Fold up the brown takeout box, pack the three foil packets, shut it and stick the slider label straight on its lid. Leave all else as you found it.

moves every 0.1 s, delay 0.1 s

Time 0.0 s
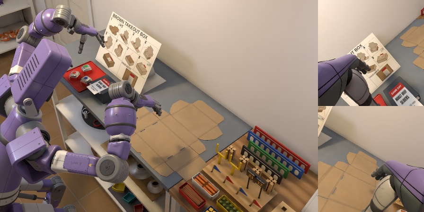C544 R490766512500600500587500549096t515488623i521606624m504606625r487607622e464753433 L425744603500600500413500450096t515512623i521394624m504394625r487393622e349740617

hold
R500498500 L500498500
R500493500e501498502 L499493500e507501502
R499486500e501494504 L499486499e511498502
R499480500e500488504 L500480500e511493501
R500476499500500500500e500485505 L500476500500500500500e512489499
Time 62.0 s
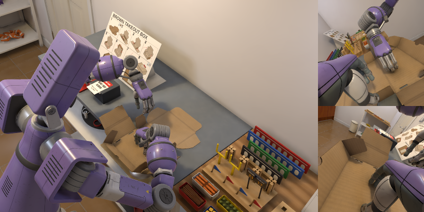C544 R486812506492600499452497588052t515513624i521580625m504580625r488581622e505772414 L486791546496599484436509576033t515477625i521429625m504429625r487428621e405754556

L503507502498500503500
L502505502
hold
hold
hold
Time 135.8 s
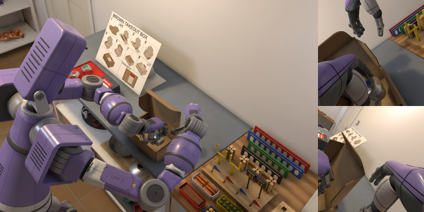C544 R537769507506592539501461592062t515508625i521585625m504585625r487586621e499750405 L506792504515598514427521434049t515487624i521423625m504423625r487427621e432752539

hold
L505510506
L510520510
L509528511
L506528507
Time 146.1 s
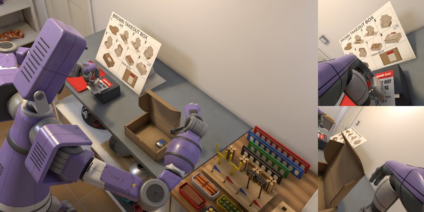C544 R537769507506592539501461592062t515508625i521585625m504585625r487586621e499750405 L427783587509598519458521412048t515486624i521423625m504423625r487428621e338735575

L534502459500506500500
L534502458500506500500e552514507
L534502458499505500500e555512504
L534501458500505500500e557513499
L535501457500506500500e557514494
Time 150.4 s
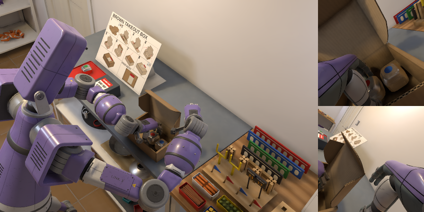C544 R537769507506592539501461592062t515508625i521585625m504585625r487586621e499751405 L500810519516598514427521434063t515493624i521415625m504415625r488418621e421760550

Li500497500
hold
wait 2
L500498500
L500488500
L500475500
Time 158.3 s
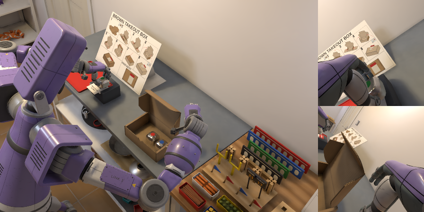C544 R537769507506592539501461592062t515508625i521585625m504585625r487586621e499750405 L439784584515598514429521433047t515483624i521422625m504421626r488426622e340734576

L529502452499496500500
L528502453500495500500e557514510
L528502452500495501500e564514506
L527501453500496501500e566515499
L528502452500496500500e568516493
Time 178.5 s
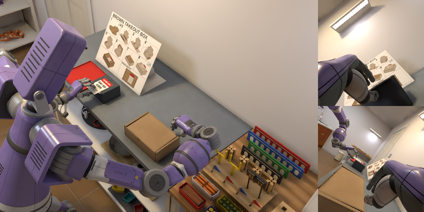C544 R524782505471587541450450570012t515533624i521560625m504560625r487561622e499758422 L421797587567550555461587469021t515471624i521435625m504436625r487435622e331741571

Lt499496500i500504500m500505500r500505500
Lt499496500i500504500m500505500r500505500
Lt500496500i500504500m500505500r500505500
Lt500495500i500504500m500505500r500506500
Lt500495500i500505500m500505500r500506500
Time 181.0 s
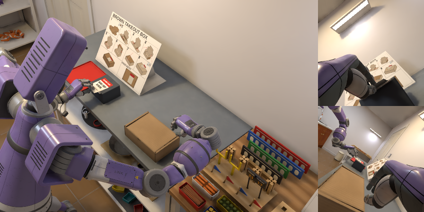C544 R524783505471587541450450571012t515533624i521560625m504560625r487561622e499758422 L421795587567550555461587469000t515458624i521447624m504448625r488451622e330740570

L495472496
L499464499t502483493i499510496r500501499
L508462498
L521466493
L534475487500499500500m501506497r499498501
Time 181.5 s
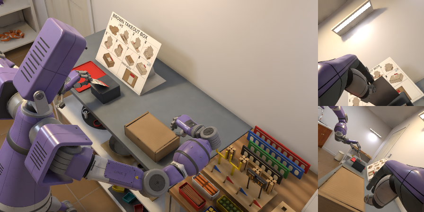C544 R524782505471587541450450570012t515533624i521560625m504560625r487561622e499758422 L423777584567550555461587468000t515457623i520447625m504448625r488455620e322732566

L544489482
L548497478500499500500e552523526
L549500476e560525523
L548500475500499500500e561523518
L547501473500498500500e563525511
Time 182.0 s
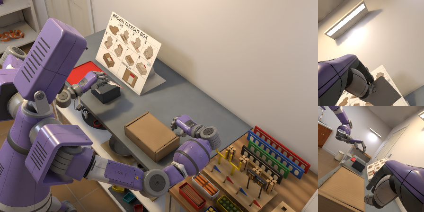C544 R524782505471587541450450571012t515533624i521560625m504560625r487561622e499758422 L445774574566550556462587468000t515457623i520447625m505448625r488453620e341741575

L544500471t501484493i500511495r500501500e562523504
L543501467e562523499
L541501465e560521493
L539501462e559521487
L536501460e556519482
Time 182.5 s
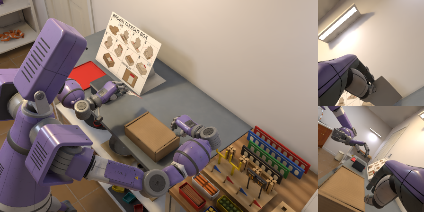C544 R524782505471587541450450571012t515533624i521560625m504560625r487561622e499759422 L468774557565550557462587467000t515458623i521447624m505448625r488454620e374753576

L533502458500500500500e552520477
L532501457e543528470
L531502456e533537463
L530502456e527540458
L529501458e525535455
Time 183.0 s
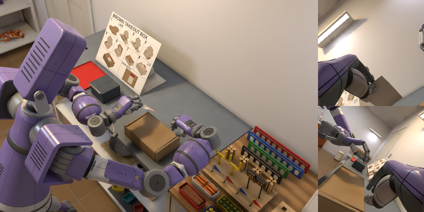C544 R524782505471587541450450570012t515533624i521560625m504560625r487561622e499758422 L485775534565550558462586467000t515458623i521447624m505448625r488454620e399767562

L527502462e525523460
L523502468e524510469
L515501478
L506500490
L501500498
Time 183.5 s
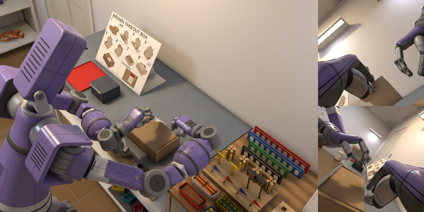C544 R524782504471587541450450570012t515533624i521560625m504560625r487561622e499758422 L497776517565550558462587467000t515458623i521447624m505448625r488454620e411778543

hold
hold
R498502504 L496509499
R494503508 L491517498e488512496
R492504511 L490520496e484518492
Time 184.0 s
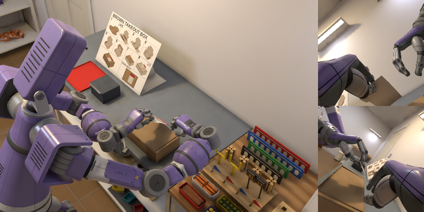C544 R523783506471587541450450570012t515533624i521560625m504560625r487561622e499759422 L495779517565550557462587467000t515458623i521447624m505448625r488454620e409780542

R491503512 L492517494
R490505513 L492518493
R490504514e499502503 L493517494
R490504514e500501504 L494517495t501485494
R491504513 L494517494e491510492
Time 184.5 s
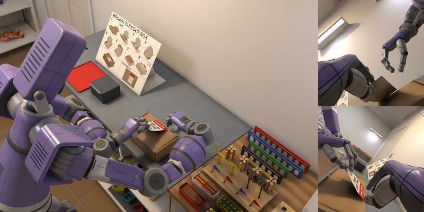C544 R518785513471587541450450571012t515533624i521560625m504560625r487561622e499760424 L491787514565550557462587467000t515458623i521447624m505448625r488454620e405785539

R492504511 L495516495e489512490
R493503509 L496514497e490510492
R496502505 L498508498e494505495
Le498502498
R500500500
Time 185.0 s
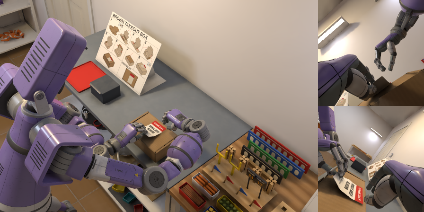C544 R515786517471587541449450570012t515533624i521560625m504560625r487561622e498761427 L489794512565550557462587467000t516458623i521447624m505448625r487453621e401790535

R500500500
hold
hold
R493504509 Li499510496r501502499
R486509519
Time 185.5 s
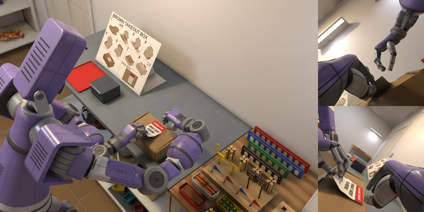C544 R514787518471587541450450570012t515533624i521560625m504560625r487561622e498762427 L489794512565550557462587467000t516458623i521447624m505448625r487453621e401790535

R481512526
R481511526
R486511519
R491512511
R497511505 Lr500503498
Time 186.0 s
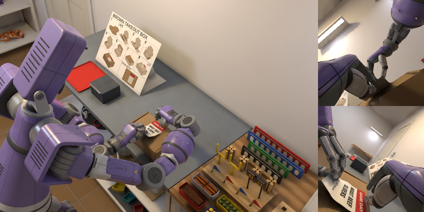C544 R507792529471587540450450570012t515533624i521560625m504560625r487561622e496765433 L489794512565550557462587467000t516458623i522447625m505448625r488453621e401790535

R498511501
R495508495
R490508490t499498501
R486506487t500495502
R484505485t501492502e498504477
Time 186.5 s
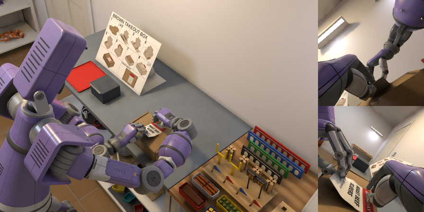C544 R503796527471587541450450570005t513541622i521560625m504560625r487561622e494769429 L489794512565550557462587467000t516458623i522447625m505448625r487454620e401790535

R483504485t502489503e498503477
R485504486t503488503e498503479
R489504490t506487503
Rt508485504
Rt509484504
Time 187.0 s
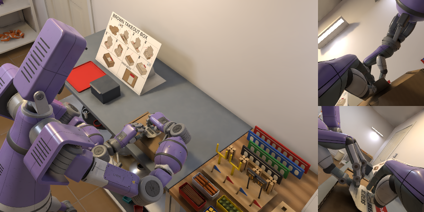C544 R497796522472586542450450570006t510540622i521560625m504560625r487561622e494769422 L489794512565550557462587467000t516459624i522448624m505448625r487453620e401790535

Rt509483504 Lt500484494r502505498
Rt509483504 Lt500488495i499506497m500504498r501504498
Rt508482504 L501499501t500496498i500502499m500501499r500502499
Rt506482504 L501498502t500500499i500499500m500499500r500501499
Rt505481504 Lt500501500i500498500m500498500r500500499
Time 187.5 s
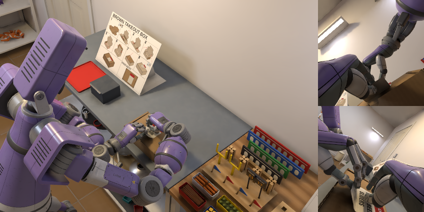C544 R497795522471586541450450570008t517537623i521560625m504560625r487561622e494769421 L489794512565550557462587467000t516460624i522448624m505448625r486451622e401790535

Rt504481503 Li500497500m500497500r500499499
Rt504480503 Lt500501500i500497500m500497500r500498499
Rt503480503 Lt499505500i500494501m500493501r499493501
Rt503480503 Lt499510500i500491501m500490501r501489500
Rt502480503 Lt498511500i500492501r501487500
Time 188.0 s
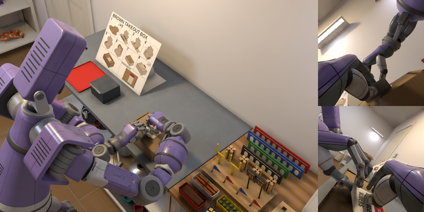C544 R497795522471586541450450570010t517535624i521560625m504560625r487561622e494769422 L489793512565550557462587467010t517465624i522441625m505440625r486443622e401790536

Rt502479503 Lt498510500
L501500500t498508500r501496500
Rt501478503 Lt498505500i499499500
Lt498503500
Lt498502501
Rt500478503 Lt497501501
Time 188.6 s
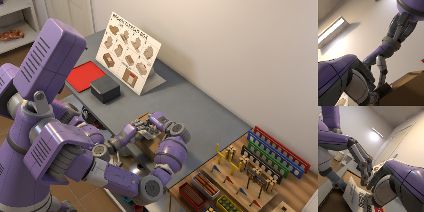C544 R497795522471586541450449570011t517535624i521560625m504560625r487561622e494769422 L489793512565550557462587467024t515474624i521436625m505436626r488435621e401790535

Lt497500501
Rt500477503 L500500500
L498497498t498499500
Rt500477502 L495494496
Rt499477502 L490494491t498497499
Rt496477502 L486496486e492507492
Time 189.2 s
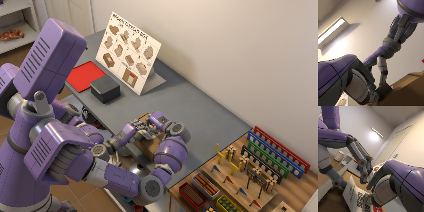C544 R496795522471586541450449570012t520533625i521560625m504560625r487561622e494769421 L488792511565550558462587467025t515475625i521436625m505436626r488435621e401790535

Rt492478502 L483496483t498495499e486512486
Rt491478502 L481495481t500495499e482515482
Rt489479502 L480498482t501498500e483515482
Rt488480502 L482498483t502499500
Rt486480501 L490499490
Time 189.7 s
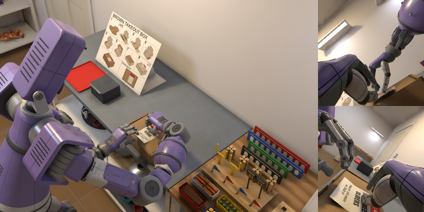C544 R496795521470586541450450570013t522532625i521560625m504560625r487561622e494769421 L478790502565550557462587467021t514471624i521436625m505436626r488435621e394796528

Rt485481501 Lt501500500
Rt483481501
Rt483482501
Rt483482501 L501500500
Rt485482501
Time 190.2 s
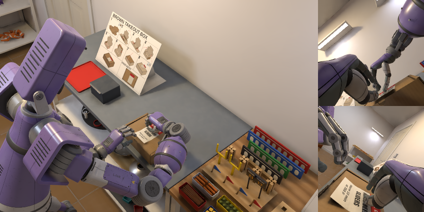C544 R496795521470586541450450570013t516533624i521560625m504560625r487561622e494769421 L476790501565550557462587467020t515471624i521436625m505436626r488435621e392797527

R502504499500503499500t486482501
R501498497500507500500t488483501
R495495492500507500500t492484501
R485497485t497488501
R481501484t501495501 L500500500
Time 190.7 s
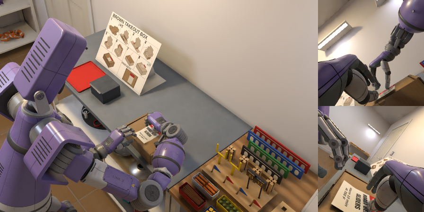C544 R493793518474587543455450574025t502520625i521560625m504560625r487561622e493768413 L476790501565550557462587467020t515471624i521436625m505436626r488435621e392798527

R485505488t504500501
R491510493t507503501
R496514497t509504500
R497514499t511505501
R497511500t512501501
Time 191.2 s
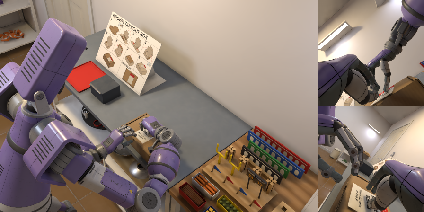C544 R490795515475587543455450574014t505531623i521560625m504560625r487561622e491769409 L476790501565550557462587467020t515471624i521436625m505436626r488435621e392797527

R497504500t512498502
R498495500t513495502
R495491497t510494502
R490493492t503497501
R488499490t497501500
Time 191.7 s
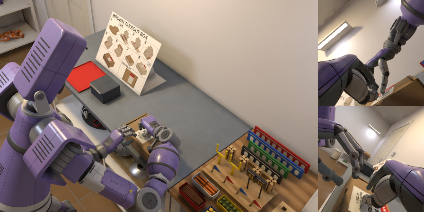C544 R488793514474587543455450574014t520531625i521560625m504560625r487561622e491769408 L476790501565550557462587467020t515471624i521436625m505436626r488435621e392798527

R490505492t495503499
R495509496
R498511499e498501497
R499509500t499500500
R499506500500500500500
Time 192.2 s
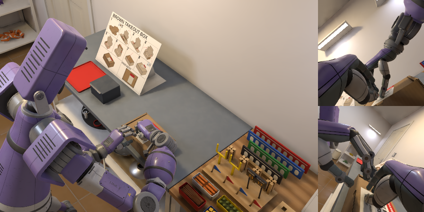C544 R485796511474587543455450574009t516536623i521560625m504560625r487561622e490769404 L476790501565550557462587467020t515471624i521436625m505436626r488435621e392797527

R500501501t499495501
R500494501t499493502
R500487501t499492502
R501484501t500497501
R501487500t500501500
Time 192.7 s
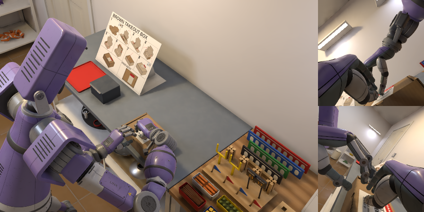C544 R484793512474587543455450574014t514531625i521560625m504560625r487561622e490768404 L476790501565550557462587467020t515471624i521436625m505436626r488435621e392797527

hold
R500499500
hold
Lt500501500i500499500m499499500
R502496498t500495500i500506500m500506500r500506500 L499497500t500506500i500494500m499493500r500494500e497502497
R506489493t500489500i500512500m500512500r500510500 L497491499t500512500i500488500m500488500r500488500e492505493
